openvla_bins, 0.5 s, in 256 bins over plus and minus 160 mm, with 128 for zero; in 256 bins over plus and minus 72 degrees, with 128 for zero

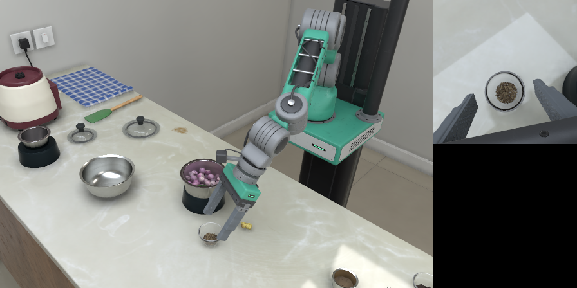R -1 196 1025, -47 82 34, -37 -53 77, 85. Camera 1655, 3 -83 -56

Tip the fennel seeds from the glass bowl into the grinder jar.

118 147 136 128 128 128 197
